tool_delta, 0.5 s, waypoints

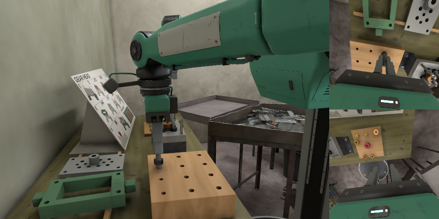R 35 93 963, -1 100 -1, -17 1 99, 36. L -22 199 463, 0 100 0, -11 0 99, 10. Camera 1141, -1 24 97, 100 4 0

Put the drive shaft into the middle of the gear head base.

R500500500 L498506463500500500490
